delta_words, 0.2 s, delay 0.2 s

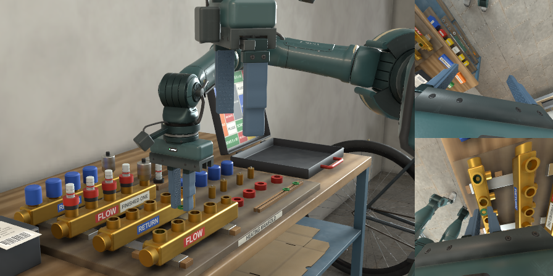R -48 362 986, 0 100 1, -84 0 55, 17. L 33 119 606, 0 100 0, 21 0 -98, 110. Base. Camera 480, 0 24 97, 100 0 0

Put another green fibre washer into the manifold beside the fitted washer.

R left 8 down 5 near 9 tipaway 0 close 3 L right 0 B500500500
